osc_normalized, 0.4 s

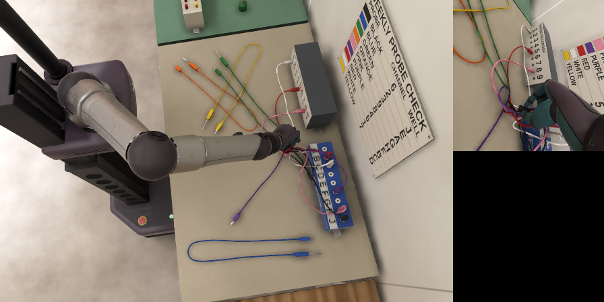R 626 -124 81, 32 -22 -92, 57 82 0, 1, tips 15 35 124, 16 58 125, 7 45 62, -10 42 56, -22 41 51. Base. Camera 422 -490 1168, 0 33 -94, 99 -14 -5

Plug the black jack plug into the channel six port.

[-0.198, 0.186, 0.031, 0.185, 0.255, -0.102, 0.99, 0.000, 0.000, 0.000, 0.000, 0.000, 0.000, 0.000, 0.000, 0.000, 0.001, 0.013, -0.007, 0.000, 0.000, 0.000, 0.000, 0.000, 0.000]
